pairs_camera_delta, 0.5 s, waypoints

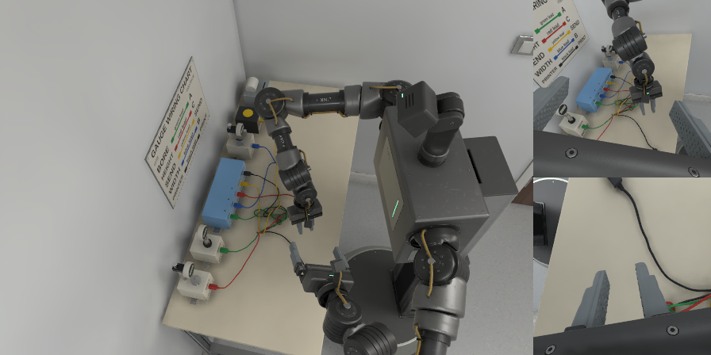R 138 182 1537, 10 69 72, -95 28 -15, 30. L 121 181 1076, -18 -57 80, 94 15 32, 110. Base. Camera 2345, -8 -53 -85

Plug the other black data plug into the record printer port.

R: position x=+24 y=+109 z=-40 rotation rx=-14.1 ry=-4.5 rz=-27.7 | L: position x=+0 y=+0 z=+0 | base forward=+0 left=+0 turn_left=+0.0
